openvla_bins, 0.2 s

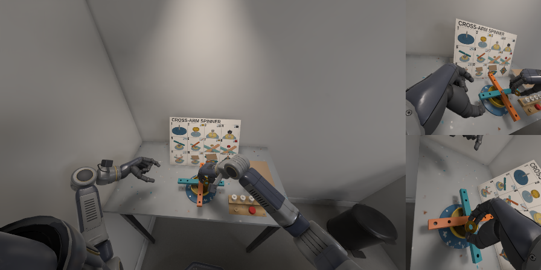R 18 224 638, 0 77 64, -77 -42 49, 23, tips 14 27 124, 24 66 125, 6 65 125, -10 43 56, -22 42 51. L -214 165 600, 80 48 35, -7 65 -76, 41, tips 15 -8 125, 15 -85 126, 6 -43 74, -10 -41 66, -21 -39 60. Base. Camera 709, 0 -76 -65

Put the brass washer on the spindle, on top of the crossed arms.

114 120 145 128 144 141 22 128 128 128 128 128 128 128 128 128 128 128 128 128 128 128 128 128 128 128 128 128 108 128 128 128 128 128 128 128 128 128 128 128 128 128 128 128 128 128 128
